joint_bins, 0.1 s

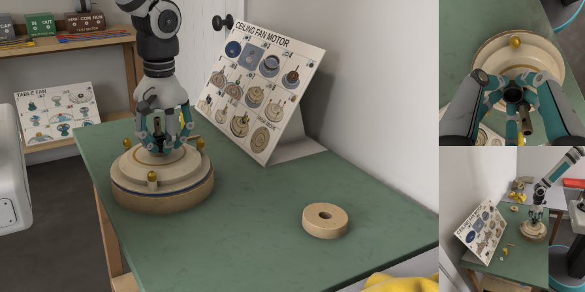R joints -16 11 131 2 38 -76, 425 111 118, -2 2 -100, -1 100 2, 35, tips 0 -21 145, 21 -7 147, 16 22 145, -17 22 145, -23 -7 146. Torso joints 661. Base. Camera 197 -640 511, 38 80 -46, 90 -43 -1

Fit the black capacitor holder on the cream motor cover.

128 128 128 128 128 128 83 128 124 128 132 127 128 130 131 128 126 131 128 125 127 128 128 128 128 128
